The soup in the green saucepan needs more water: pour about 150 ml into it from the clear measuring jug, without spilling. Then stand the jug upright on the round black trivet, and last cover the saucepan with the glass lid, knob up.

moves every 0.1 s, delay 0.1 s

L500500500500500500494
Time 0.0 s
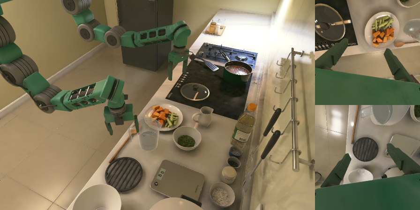C542 R466676398507599508599493509104e382652424 L529666494500600495427497432104e442625528

L498501500500502499500
L495503499500505498481
L488507498501512495500
L480513496502519492474
L473517495504525489500
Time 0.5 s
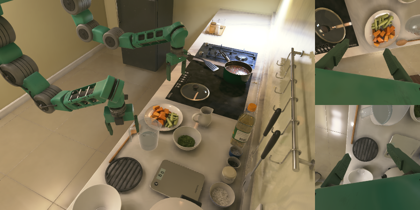C542 R466676398507599508599493509104e382652424 L526668493504600496420500440094e440627529

L468520494505530487500
L466520494506532486500
L465520494508533486500
L466520494509532487500
L466520493511532487500
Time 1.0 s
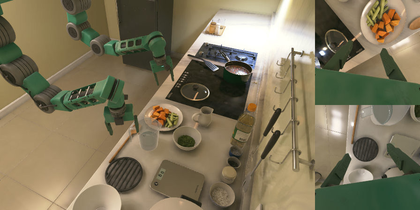C542 R466676398506599508599493509104e382652424 L511677490524597499404523485078e418640533

L466521493512532487500
L467522494513531487500
L468524494515530488500
L468525495516530488500
L469526494517529488500
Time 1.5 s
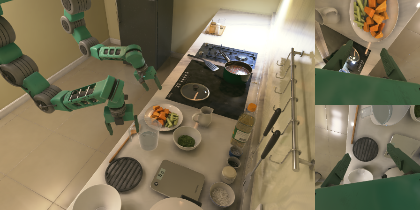C542 R466676398506599508599493509104e382652424 L496687486543590503417539540078e397647542

L469526495518528488500
L470526494519527488500
L470526494521527488500
L470527495522527488500
L470526495523525488500
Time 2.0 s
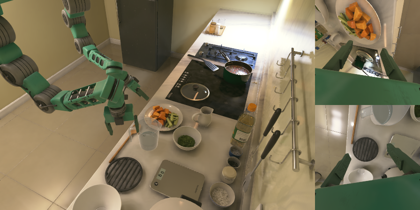C542 R466676398506599508599493509104e382652424 L481699483561579506453531583078e386649554

L471525495523523489500
L474521494521520490500
L479517496517516492500
L485512498512511495500
L492507499507506497500
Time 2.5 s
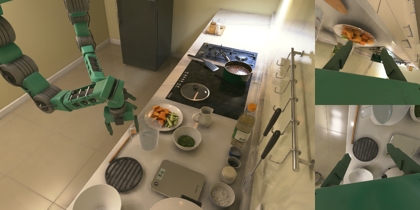C542 R466676398507599508599493509104e382652424 L469709481575566507487504599078e385650561

L497503499
hold
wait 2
B500499500
B500493500
B500481500
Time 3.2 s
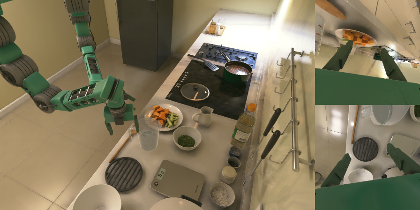C542 R466676398507599508599493509104e381652424 L468710480576564508490500600078e385650562

B500467500
B500455500
B500445500
B500438500
B500434500
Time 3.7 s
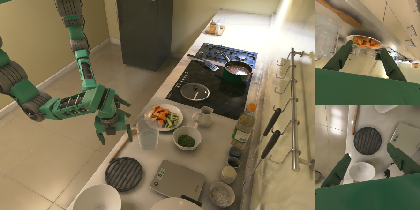C542 R459676382507599508599493509104e374652408 L461710465576564508490500600078e378650546

B500434499
B500435499
B500440500
B500447500
B500458500
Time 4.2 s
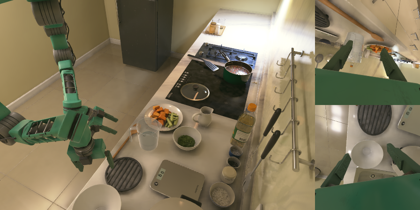C542 R444676351507599508599493509104e360652378 L446710433576564507490500600078e364650515

B500469500
B500481500
hold
hold
hold
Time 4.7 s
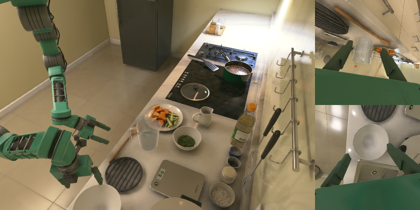C542 R438676338507599508599493509104e354652364 L440710420576564507490500600078e358650502

hold
hold
hold
L507501501500500500497
L515502501500500500489
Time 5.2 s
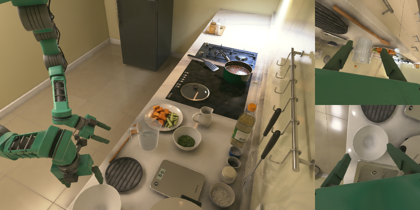C542 R438676338507599508599493509104e354652365 L441710421576564507490500600078e358650502

L526503502
L533504503500500500481
L539504503
L540505504500501500477
L540505503
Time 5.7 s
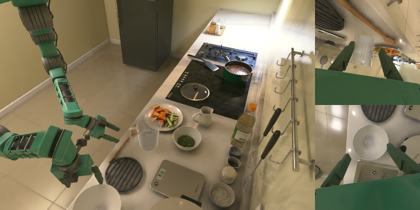C542 R438676338507599508599493509104e354652365 L455712422576564508490500600063e358651497

L539505504500500500489
L536504503500500499500
L532504502
L526506502
L521506501
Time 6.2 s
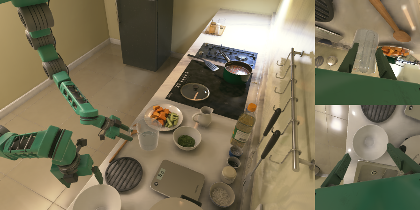C542 R438676338507599508599493509104e354652365 L472715424577564507491500600047e362653490

L515504501
L510503501
hold
hold
hold
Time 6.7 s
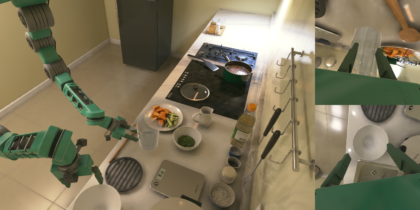C542 R438676338507599508599493509104e354652365 L477716425577564507491500600047e365653486

L500500500500500500460
L500500500500500500460
L500500500500500500460
hold
L500500500500500500460
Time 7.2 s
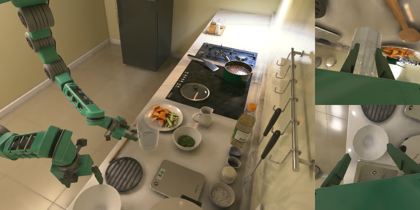C542 R438676338507599508599493509104e354652365 L477716425577564507491500600038e365653486

L500500500500500500467
hold
hold
hold
hold
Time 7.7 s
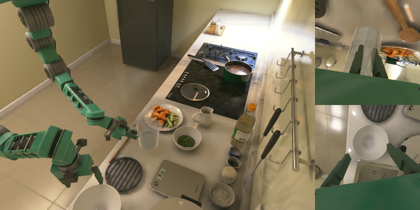C542 R438676338507599508599493509104e354652365 L477716425577564507491500600022e365653486

hold
hold
L500495500
L500488500
L500475499
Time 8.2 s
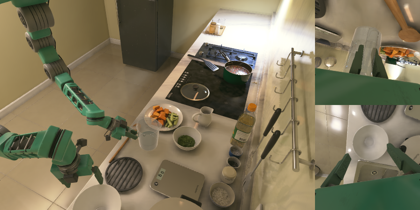C542 R438676338507599508599493509104e354652365 L477716425576565507491500600022e365653487

L502461498
L501452499
L501450500
L501458500
L501470499
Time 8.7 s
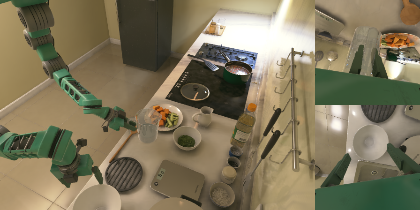C542 R438676338507599508599493509104e354652365 L477698425576565507491500600022e363651488

L501485500
L501493500
hold
hold
hold
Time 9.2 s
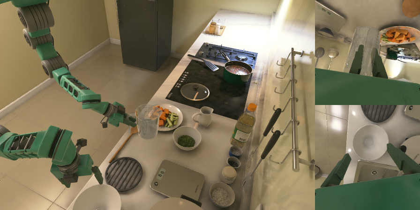C542 R438676338507599508599493509104e354652365 L477693425576565507491500600022e363649488

hold
hold
L501499500500500498500
hold
hold
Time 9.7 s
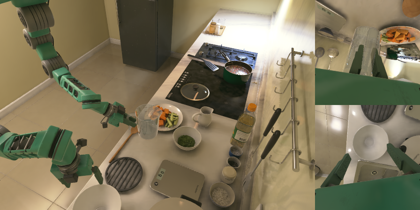C542 R438676338507599508599493509104e354652365 L477693425576564507491500600022e363649488

hold
B500501500
B499504497
B496508492
B493514486
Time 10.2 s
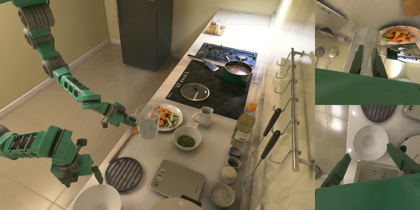C542 R438676339507599508599493508104e354652365 L477693425576564507491500600022e363650489

B490521481
B488527476
B485533470
B483539464
B481544460
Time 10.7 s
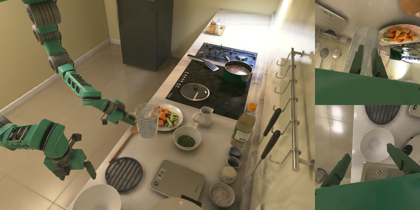C542 R430676345507599507600493500104e349652377 L476693428577564500500500600022e368650499

B480548456
B478553452
B476558447
B475561444
B474563442
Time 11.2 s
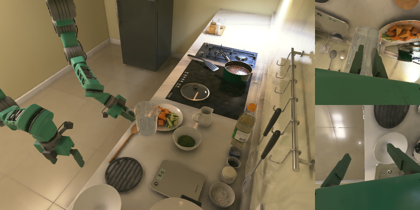C542 R416676360509599506598493483104e342652404 L475693434576564487517500599022e380650522

B473566440
B472569438
B472570436
B471571435
L501498500 B471570436
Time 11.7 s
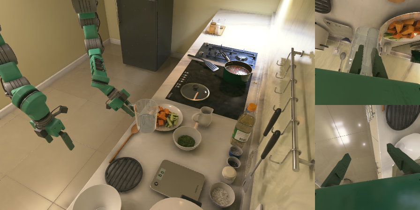C542 R401676383510599504592493461104e339652441 L476693441571564471538500592022e402650548

B471571435
B472571435
B473569438
B473567439
B473564442
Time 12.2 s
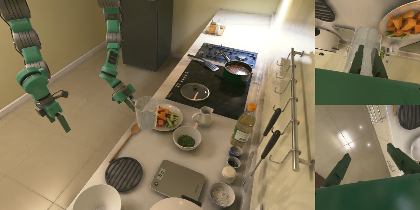C542 R392676409510599502581493441104e344652480 L478693449562564455558500581022e430650570

B475561444
B476557448
B478552452
B479548456
B481544460
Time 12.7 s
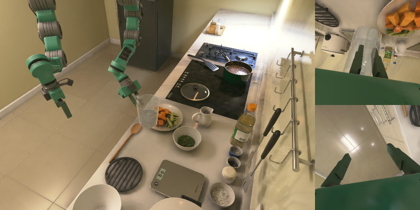C542 R389676432510599500568493427104e356652512 L481693455553564444573500569022e458650583

B484538465
L500498499499500499500 B486533469
B488527475
B490521481
B493514486
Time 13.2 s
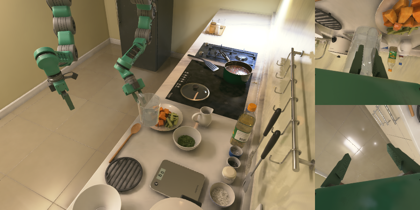C542 R389676445510599499559493420104e367652530 L483693458546564439580500560022e476650588

B496508491
hold
hold
hold
hold
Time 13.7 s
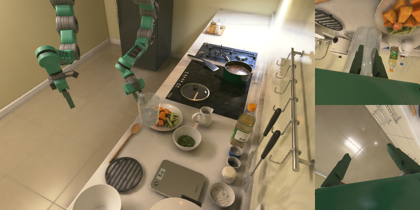C542 R389676448510599498558493419104e369652534 L483693458545564438581500558022e480650588

hold
L503497503499498499500
L508493506499496499500
L516488512499492499500
L524483517499488500500
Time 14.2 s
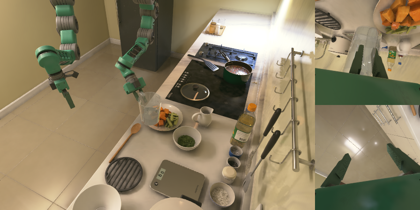C542 R389676448510599498558493419104e369652534 L485692460547564439579500561022e480649589

L531478523499483500500
L536475527499480500500
L541475528498479499500
L543479526499479499500
L547484522499479499500
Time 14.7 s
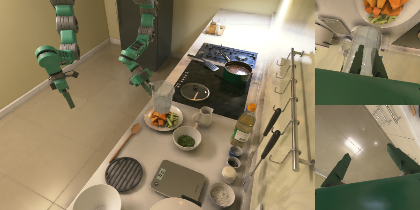C542 R389676448510599498558493419104e369652534 L500682472562564455559500581022e481647592

L550489518499479499500
L554494515499479499500
L556496515499478499500
L556497516499478500500
L555497518499479500500
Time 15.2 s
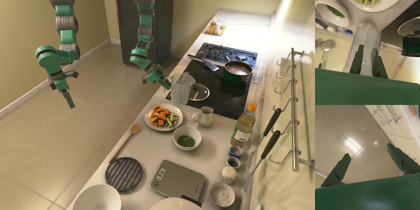C542 R389676448510599498558493419104e369652534 L524679481573565479527501596022e480646589

L555498522500479500500
L556497526500479499500
L556497529500479499500
L555498531500479500500
L554500531500479500500
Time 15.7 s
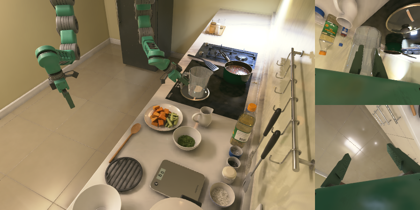C542 R389676448510599498558493419104e369652534 L549678493575566504493501600022e481646582

L553501532500479500500
L552503533499479500500
L551505534499479501500
L551506534499479501500
L552505533499479501500
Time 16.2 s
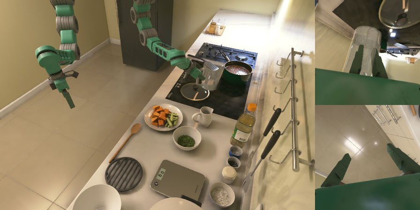C542 R389676448510599498558493419104e369652534 L573680509567569528460501592022e486645575

L552503531499480501500
L552501528499481501500
L554498527499482501500
L555497525499483501500
L555495523499484501500
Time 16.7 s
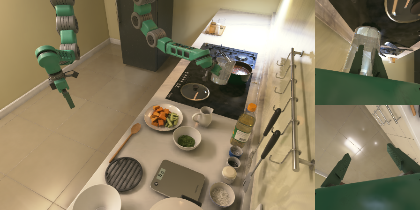C542 R389676448510599498558493419104e369652534 L597682524552572546433501574022e499642565

L554495522499484501500
L549494520499485501500
L542495517499488500500
L529496511499492500500
L519497507500495500500
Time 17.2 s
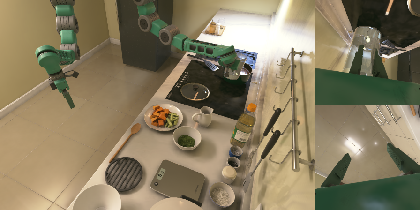C542 R389676448510599498558493419104e369652534 L619680534538575555417501556022e518633557

L509498503
L504498501
hold
hold
hold
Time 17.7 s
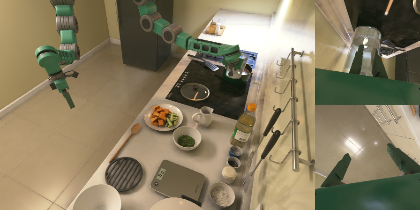C542 R389676448510599498558493419104e369652534 L622680535536575555416501554022e523630556

L502499500500499500500
L503499501499498501500
L505498502496497503500
L506498503493497505500
L507498504490496506500
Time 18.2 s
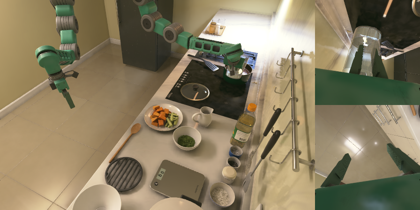C542 R389676448510599498558493419104e369652534 L623680536532579553414500551022e525629556

L509497505488495507500
L509497506487495507500
L510496507486496508500
L509497507486496507500
L508497506487497507500
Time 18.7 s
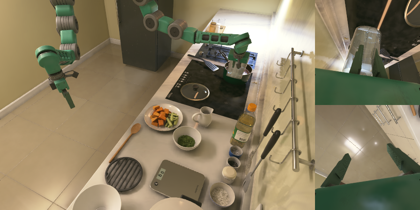C542 R389676448510599498558493419104e369652534 L627680538518592535411500545022e531625559

L506498505487498507500
L505499505486499507500
L505500506486499507500
L506500507486499507500
L505501507486499507500
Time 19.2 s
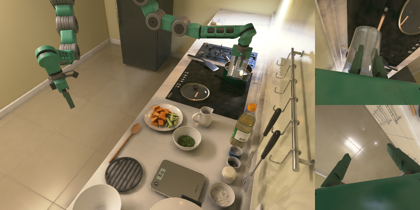C542 R389676448510599498558493419104e369652534 L630680541506599513409500542022e537623565

L506499508486499507500
L505497508487499506500
L505495507488500506500
L503492506490500505500
L503491505491500504500
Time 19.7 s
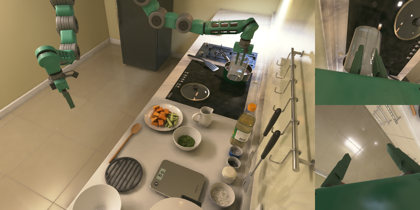C542 R389676448510599498558493419104e369652534 L632680545496599490409500542022e542620572

L503489505492500504500
L503490505492500504500
L503490505492500504500
L503490505493500503500
L503491505494500503500
